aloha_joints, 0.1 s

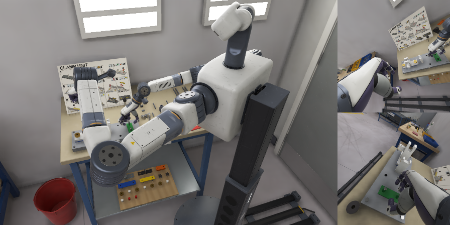R joints 57 7 -80 63 76 -44 -9, 548 128 51, -18 11 -98, 50 87 1, 28, tips 17 18 107, 16 76 108, 6 44 79, -10 41 66, -22 39 59. L joints 72 93 -54 121 88 -70 20, 450 400 388, 0 0 -100, -98 18 0, 25, tips 15 -19 125, 15 -75 125, 7 -43 74, -10 -40 66, -22 -39 60. Torso joints 835. Base. Camera -319 777 1015, 51 -58 -63, -74 -67 2
[1.251, 1.631, -0.938, 2.108, 1.540, -1.215, 0.340, 0.26, 0.015, -0.019, 0.125, 0.015, -0.075, 0.125, 0.007, -0.043, 0.074, -0.010, -0.040, 0.066, -0.022, -0.039, 0.060, 0.997, 0.115, -1.403, 1.101, 1.331, -0.765, -0.149, 0.29, 0.017, 0.018, 0.107, 0.016, 0.076, 0.108, 0.006, 0.044, 0.079, -0.010, 0.041, 0.066, -0.022, 0.039, 0.059, 0.835, 0.000, 0.000, 0.000]

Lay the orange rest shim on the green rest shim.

[1.251, 1.629, -0.938, 2.107, 1.539, -1.215, 0.340, 0.27, 0.015, -0.019, 0.125, 0.015, -0.075, 0.125, 0.007, -0.044, 0.074, -0.010, -0.040, 0.066, -0.021, -0.039, 0.060, 1.022, 0.130, -1.394, 1.147, 1.323, -0.797, -0.109, 0.29, 0.017, 0.017, 0.107, 0.016, 0.076, 0.108, 0.006, 0.043, 0.074, -0.010, 0.041, 0.065, -0.021, 0.039, 0.059, 0.835, 0.000, 0.000, 0.000]
